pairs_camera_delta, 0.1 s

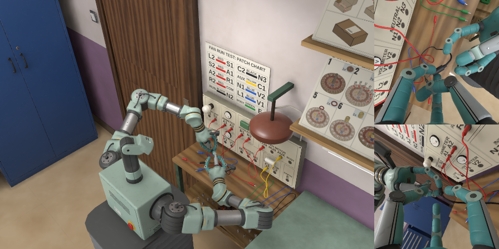R 141 168 1920, -10 -73 68, 6 68 73, 40, tips 0 -27 146, 24 14 146, -25 14 146. L 133 135 1958, 44 75 49, 1 54 -84, 19, tips 0 -28 102, 11 -4 144, -12 -6 146. Base. Camera 1551, -7 -77 -63

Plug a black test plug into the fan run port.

R: position x=-1 y=-3 z=+17 rotation rx=-0.2 ry=+0.1 rz=+0.1 grip=-1 thumb thumb_x=+0 thumb_y=+1 thumb_z=+0 index index_x=+0 index_y=+0 index_z=+0 middle middle_x=+0 middle_y=+0 middle_z=+0 | L: position x=-1 y=-2 z=+0 rotation rx=+0.5 ry=+1.7 rz=+1.0 grip=-15 thumb thumb_x=+0 thumb_y=+0 thumb_z=-1 index index_x=-9 index_y=+0 index_z=-4 middle middle_x=+8 middle_y=+0 middle_z=-3 | base forward=+0 left=+0 turn_left=+0.0
